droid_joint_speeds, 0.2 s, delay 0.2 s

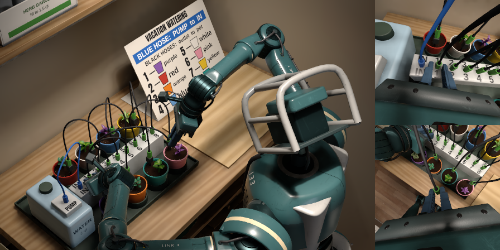R joints 120 35 -96 117 -81 73 49, 417 -51 251, 33 23 -92, 57 -82 0, 14. L joints 90 35 -103 96 -138 46 68, 624 91 107, 73 -24 -64, -31 -95 2, 22. Torso joints 373. Base. Camera -198 1008 1488, 34 -64 -69, -88 -48 1

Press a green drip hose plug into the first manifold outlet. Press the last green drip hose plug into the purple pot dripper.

[-0.03, -0.27, -0.15, 0.00, -0.46, -0.14, 0.75, 1.00, 0.15, 0.39, 0.05, 0.55, 0.07, 0.21, -0.01, 0.80, 0.025, 0.000, 0.000, 0.00]
